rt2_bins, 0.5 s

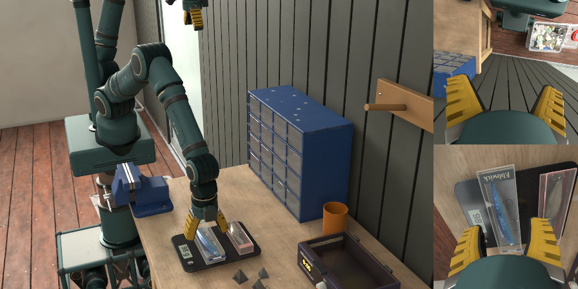R 202 -719 64, 0 0 -100, 100 0 0, 67. L 386 -73 490, 0 0 -100, 0 100 0, 87. Camera -94 -1749 823, 28 86 -42, 94 -33 -4

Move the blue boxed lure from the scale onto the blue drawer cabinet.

0 127 127 108 128 128 128 63 128 128 128 128 128 128 1
